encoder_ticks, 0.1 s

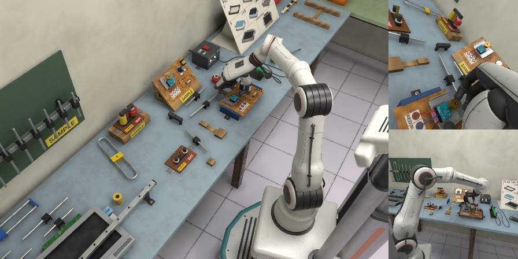R joints 65 17 93 17 81 -117, 418 -432 61, 1 1 -100, 97 26 1, 31, tips 23 31 156, 23 103 159, 8 62 105, -14 57 94, -30 55 85. Torso joints 270. Base. Camera 248 737 1257, 18 -60 -78, -96 -29 1
2782,2244,3105,2243,2965,712,31,23,31,156,23,103,159,8,62,105,-14,57,94,-30,55,85,270,0,0,2048

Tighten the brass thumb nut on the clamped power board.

2783,2245,3103,2242,2970,710,31,22,31,156,22,102,158,8,62,104,-14,57,94,-30,55,85,270,0,0,2048
